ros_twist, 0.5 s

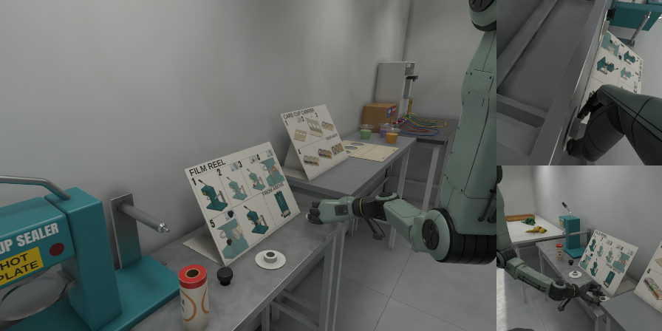R 530 -284 779, 75 -50 -44, 56 83 1, 28, tips 19 23 149, 20 88 150, 8 52 90, -13 48 80. Base. Camera 49 597 1297, 66 -69 -32, -73 -69 -1

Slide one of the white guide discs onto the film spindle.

twist: {linear: {x: 0.000, y: 0.000, z: 0.000}, angular: {x: 0.00, y: 0.00, z: 0.00}}
gripper: {position: 0.004}
thumb: {thumb_x: 0.002, thumb_y: 0.022, thumb_z: -0.005}
index: {index_x: 0.004, index_y: -0.025, index_z: -0.005}
middle: {middle_x: 0.000, middle_y: -0.002, middle_z: -0.006}
ring: {ring_x: 0.000, ring_y: 0.000, ring_z: -0.005}
cmd_vel: {linear: {x: 0.000, y: 0.000}, angular: {z: 0.000}}
